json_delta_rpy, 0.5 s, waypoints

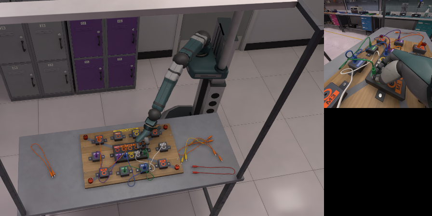R 469 676 52, -22 59 -78, 97 24 -9, 0, tips 15 37 124, 18 57 125, 7 45 63. Base. Camera 641 1793 1846, -13 -62 -77, -99 9 10

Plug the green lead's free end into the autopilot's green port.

{"arm": {"position": {"x": 0.2, "y": 1.5, "z": 1.5}, "rotation": {"roll": -0.2, "pitch": 0.0, "yaw": 0.2}, "grip": 0.03, "thumb": {"thumb_x": 0.0, "thumb_y": -2.4, "thumb_z": 0.1}, "index": {"index_x": -0.1, "index_y": 2.2, "index_z": 0.1}, "middle": {"middle_x": 0.0, "middle_y": 0.0, "middle_z": -0.1}}, "base": {"forward": 0.1, "left": 0.0, "turn_left": 0.0}}
